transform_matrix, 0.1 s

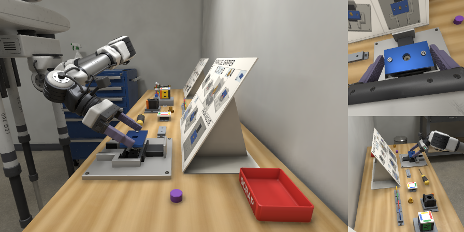R 736 -295 870, 80 14 -59, 17 -99 0, 99. Base. Camera 936 -767 1065, -18 94 -28, 98 18 -1
matrix: 0.577 0.169 0.799 0.736 0.102 -0.986 0.135 -0.295 0.810 0.003 -0.586 0.870; gripper: 0.099
base: 0.000 0.000 0.000

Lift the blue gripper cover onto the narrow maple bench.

matrix: 0.576 0.169 0.800 0.735 0.101 -0.986 0.135 -0.320 0.811 0.003 -0.585 0.890; gripper: 0.089
